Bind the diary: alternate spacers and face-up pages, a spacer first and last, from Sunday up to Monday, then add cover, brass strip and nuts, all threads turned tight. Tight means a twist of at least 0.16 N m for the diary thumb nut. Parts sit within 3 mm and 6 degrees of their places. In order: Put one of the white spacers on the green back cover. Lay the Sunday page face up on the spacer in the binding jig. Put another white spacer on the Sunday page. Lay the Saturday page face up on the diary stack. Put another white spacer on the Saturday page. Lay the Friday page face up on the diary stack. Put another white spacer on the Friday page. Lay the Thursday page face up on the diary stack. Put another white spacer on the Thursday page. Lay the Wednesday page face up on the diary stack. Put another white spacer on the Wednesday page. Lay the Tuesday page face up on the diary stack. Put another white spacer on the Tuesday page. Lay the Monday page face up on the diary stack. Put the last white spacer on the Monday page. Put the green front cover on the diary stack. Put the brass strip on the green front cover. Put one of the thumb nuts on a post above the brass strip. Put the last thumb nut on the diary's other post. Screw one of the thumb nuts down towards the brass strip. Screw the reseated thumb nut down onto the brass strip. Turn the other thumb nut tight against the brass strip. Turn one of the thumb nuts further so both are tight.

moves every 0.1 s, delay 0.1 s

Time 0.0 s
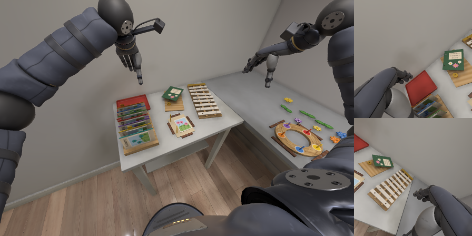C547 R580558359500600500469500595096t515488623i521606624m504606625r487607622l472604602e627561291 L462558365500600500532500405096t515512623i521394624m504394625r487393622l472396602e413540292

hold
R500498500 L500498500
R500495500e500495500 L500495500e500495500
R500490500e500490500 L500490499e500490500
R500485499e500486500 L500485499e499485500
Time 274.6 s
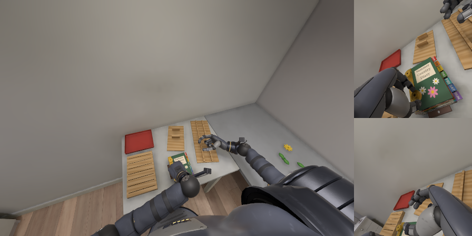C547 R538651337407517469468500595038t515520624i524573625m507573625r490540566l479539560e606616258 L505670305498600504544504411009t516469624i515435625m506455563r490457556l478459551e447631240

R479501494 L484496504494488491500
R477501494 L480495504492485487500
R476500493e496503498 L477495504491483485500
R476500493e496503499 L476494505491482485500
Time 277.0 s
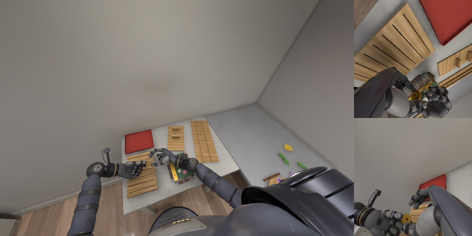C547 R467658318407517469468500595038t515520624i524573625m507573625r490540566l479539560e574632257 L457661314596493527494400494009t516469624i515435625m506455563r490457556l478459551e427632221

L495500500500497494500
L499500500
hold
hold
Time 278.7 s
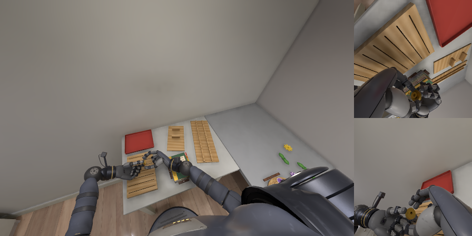C547 R459660316407517469468500595038t515520624i524573625m507573625r490540566l479539560e569633256 L455660315593483531484401494009t515469624i515435626m506455563r490457556l478459551e426632220

Rt500509500i500491500m500492500
Rt500503499i500500499m499499498r500500499l500500499
Rt501507497i499500498m499497497r500500497l500500498 Lt503488496
Rt502513496i499496498m499494497l500500497
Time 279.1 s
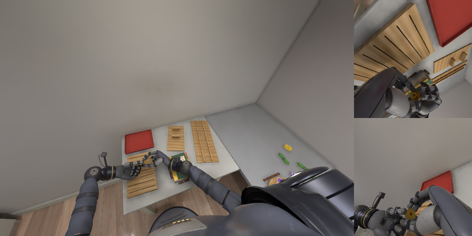C547 R459660316407517469468500595021t515529624i524565625m506566626r490540566l479539560e569633256 L455660315593483531484401494009t514469624i515435626m506455563r490457556l478459551e426632220

Ri499495499r500500497l501500497
Rt501511497i499493499m500491498r500500497 L500500500
Ri499492498m500491497r500500497l501501498
Rt500512497i499492498m500490497r500500497l500500498
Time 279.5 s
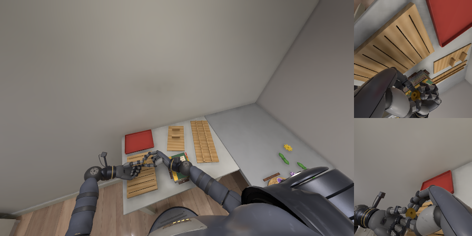C547 R459660316407517469468500595018t516532623i523565625m506566625r490540562l479539556e569633256 L455660315593483531484401494009t516469624i515435626m506455563r490457556l478459551e426632220

Rm500491497r500500497l500500498
Lt501494499i501506499
Rt500513496r500501498l500501498 Lt501500500i500501500
Lt500502500i500499500
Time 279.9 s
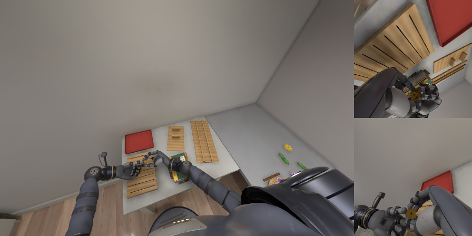C547 R459660316407517469468500595018t515531624i524564625m506565625r491540559l479539553e569633256 L455660315593483531484401494010t515469624i515434626m506455563r490457556l478459551e426632220

Lt500503500i500497500
Rr499501499l500501499 Lt500503500i500496500
Lt500505500i500496500m500500502r500501502l500501501
Lm500501507r500500504l501503503
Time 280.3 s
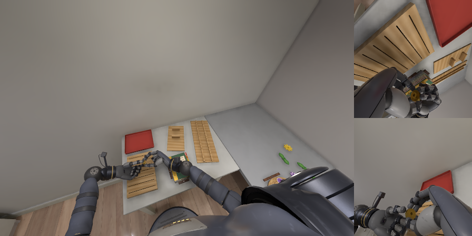C547 R459660316407517469468500595017t515531624i524563625m506565625r490541557l479541552e569633256 L455660315593483531484401494015t515473624i515430626m506455563r490457556l478459551e426632220

Rr500501499l500501499 Lt500503500i500500499m500502507r500501504l501502505
Lt500502500m500501507r500503504
Lm500501504r500503504l500500502
R504499501t500513496r500502499 L496501498m500500502r500501505l500500502
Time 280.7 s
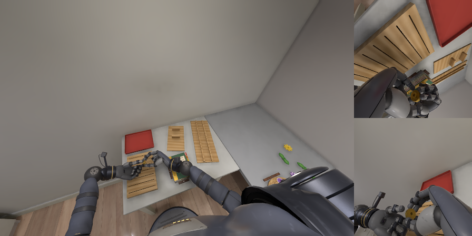C547 R459660316407517469468500595017t515531624i524563625m506565625r490542556l478542551e569633256 L455660315593483531484401494019t515477624i515429625m507457572r490459561l479461556e426632220

R511498504 L489502496m500500502
R517497504503497499500 L483503493r500500502l500500502
R520497502509491496500 L478502490r500500501
R520498500514486494500 L476500483l501500502
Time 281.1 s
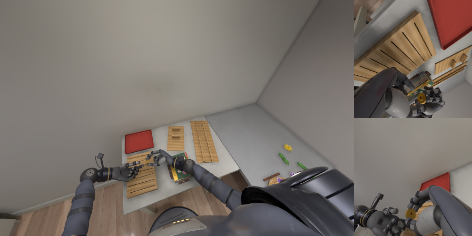C547 R464659317408520466465497594017t514531624i524563625m506565625r490543555l478542551e572632257 L450661313593483531484402494019t515477624i515429625m507457574r490460566l478461558e424631219

R517499498517484493500e519492524 L477496474
R514500496518483492500 L479492468
R514499495519482492500 L480489465
R514499495519481492500 L480489465
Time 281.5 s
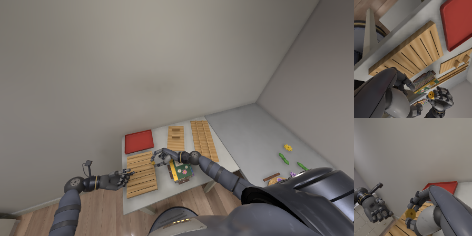C547 R472660315421540453443480580017t514531624i524563625m506565625r490543555l478542551e580629266 L440659301593483532484401494019t515477624i515429625m507457574r490460566l479461559e420630211

R514499495518482492500 L481490465
R513500495518482492500 L483491470
R513500494518482492500 L487493477
R513500494518482492500 L492495486
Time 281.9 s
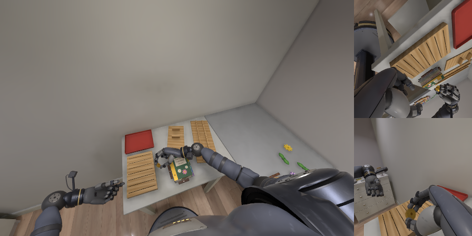C547 R479660313441562448421470554017t514531624i524563625m506565625r490543555l478542551e585625275 L432655287593483532484401494019t515477624i515429625m507457574r490460566l479461559e416626198

R514500494518482492500 L497498494
R514500493518482492500
R514500493519482492500
R513500493519482492500
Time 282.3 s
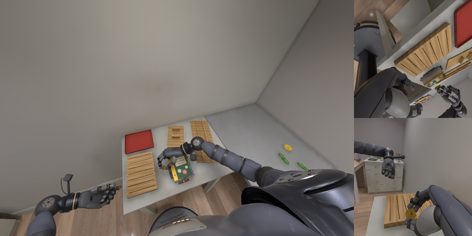C547 R485661310463581455407470522017t514531624i524563625m506565625r490543555l478542551e589620283 L431654285593483532484401494019t515477624i515429625m507457574r490460566l479461559e415625195

R513500492518482492500
R513500492518482492500
R514500492518482492500
R514501492518482492500
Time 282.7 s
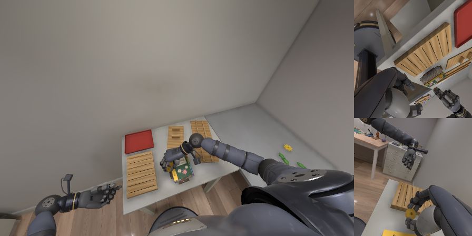C547 R492662307483595473403479489017t514531624i524563625m506565625r490543555l478542551e592616289 L431654285593483531484402494019t515477624i515429625m507457574r490460566l479461559e415625195

R514503491518482492500
R512506492516484493500
R509511494512488495500
R506515496508492497500
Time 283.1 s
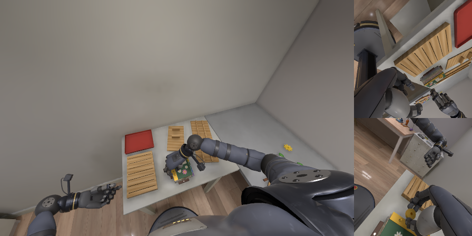C547 R498664305498600495407496462017t514531624i524563625m506565625r490543555l478542551e594612292 L431654285593483531484401494019t515477624i515429625m507457574r490460566l479461559e415625195

R503517498
R501513500
R500506500
hold
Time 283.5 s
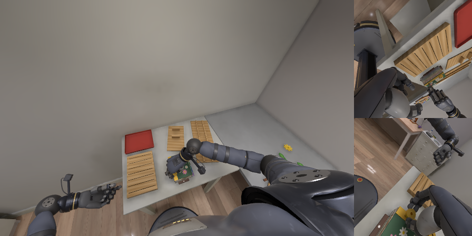C547 R499670304500600500409500458017t514531624i524563625m506565625r490543555l478542551e594613291 L431654285593483531484401494019t515477624i515429625m507457574r490460566l479461559e415625195

Ri499493498m501493498
hold
R500500500
hold
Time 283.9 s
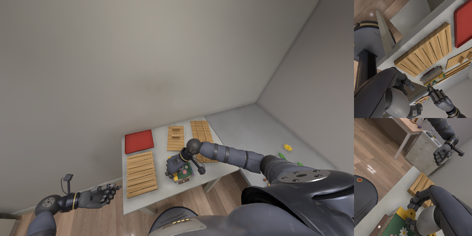C547 R499670304500600500409500458018t514531624i524563625m507565626r490543555l478542551e594613291 L431654285593483531484401494019t515477624i515429625m507457574r490460566l479461559e415625195

R500501500500500499500t500508498i499496499m499494498
R500503500
R500504500
R500504500m500494498
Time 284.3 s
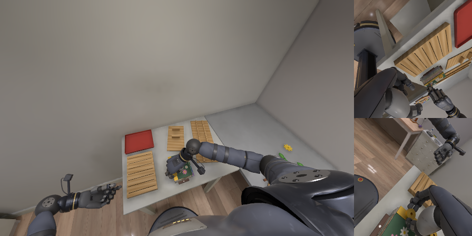C547 R499671304501600500409500458018t514531624i524563625m506565626r490543555l478542551e593613291 L431654285593483531484401494019t515477624i515429625m507457574r490460566l479461559e415625195

R500503500
hold
hold
R500500500
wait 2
R500502500500501500500t502509498
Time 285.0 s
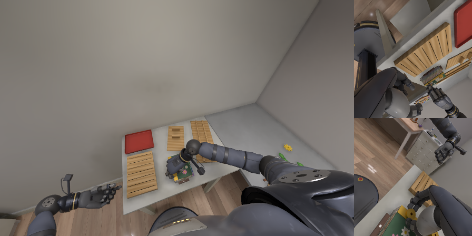C547 R499673305500600500409500458018t514531624i524563625m506565626r490543555l478542551e593614291 L431654285593483531484401494019t515477624i515429625m507457574r490460566l479461559e415625195

R500504500500502500500
R500503500500506500500
R500502500500512500500
R500502500500520500500t501511497i499494499
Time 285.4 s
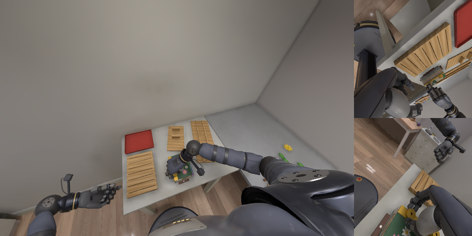C547 R499673305500600500408500462018t514531624i524563625m506565626r490543555l478542551e593614290 L431654285593483531484401494019t515477624i515429625m507457574r490460566l479461559e415625195

R500501500500526500500t501512496i499494498m500493497
R500501500500530500500t501514495i499493497
R500502500501531500500
R500501500501531500500i499494498
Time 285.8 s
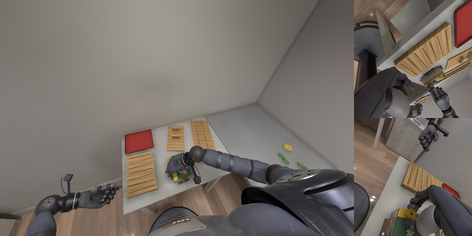C547 R499673304500600500400500496018t514531624i524563624m506565625r490543555l478542551e597616282 L431654285593483531484401494019t515477624i515429625m507457574r490460566l479461559e415625195

R500501500500531500500t502514496
R500501500500531500500
R500501500501531500500
R500501500501531500500
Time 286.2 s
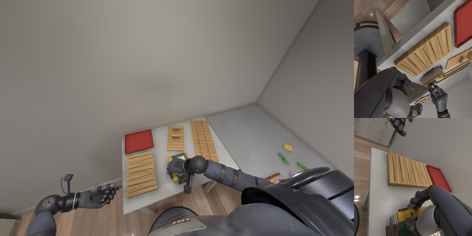C547 R499674304500600500408500540017t514531623i524563624m507565625r490543555l478542551e595622265 L431654285593483531484401494019t515477624i515429625m507457574r490460566l479461559e415625195

R500501500500532499500
R500501500500532499500
R500501500501531499500
R500501500501531499500e464505461
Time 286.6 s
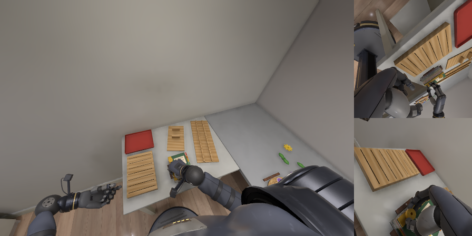C547 R499674304500600500436500576017t514531623i524563624m507565625r490543555l478542551e584628245 L431654285593483531484401494019t515477624i515429625m507457574r490460566l479461559e415625195

R500501500500531500500e473504479
R500501500500531500500e481504496
R500501500500531500500e484505505
R500501500500531499500e483506511
